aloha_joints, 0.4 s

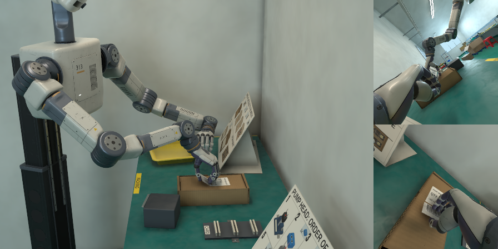R joints 48 -1 -73 72 23 -68 46, 542 136 80, -8 -5 -100, 91 41 -10, 23, tips 15 26 123, 21 63 125, 4 65 125, -13 62 121, -28 65 109. L joints 8 44 -10 61 130 -88 -109, 443 333 92, 16 -69 -71, -16 69 -71, 0, tips 15 -43 123, 21 -54 125, 4 -49 125, -13 -51 121, -27 -53 109. Torso joints 816. Base. Camera 1121 -1428 846, -37 88 -31, 92 38 -2
[0.142, 0.766, -0.180, 1.066, 2.273, -1.534, -1.906, 0.00, 0.015, -0.043, 0.123, 0.021, -0.054, 0.125, 0.004, -0.049, 0.125, -0.013, -0.051, 0.121, -0.027, -0.053, 0.109, 0.843, -0.023, -1.273, 1.250, 0.399, -1.185, 0.800, 0.24, 0.015, 0.026, 0.123, 0.021, 0.063, 0.125, 0.004, 0.065, 0.125, -0.013, 0.062, 0.121, -0.028, 0.065, 0.109, 0.816, 0.000, 0.000, 0.000]

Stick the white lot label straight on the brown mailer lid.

[0.141, 0.766, -0.180, 1.067, 2.273, -1.534, -1.906, 0.00, 0.015, -0.045, 0.123, 0.021, -0.051, 0.125, 0.004, -0.049, 0.125, -0.013, -0.051, 0.121, -0.027, -0.053, 0.109, 0.842, -0.022, -1.274, 1.252, 0.397, -1.184, 0.801, 0.61, 0.015, 0.008, 0.124, 0.021, 0.083, 0.126, 0.004, 0.080, 0.126, -0.013, 0.085, 0.121, -0.029, 0.083, 0.110, 0.816, 0.000, 0.000, 0.000]
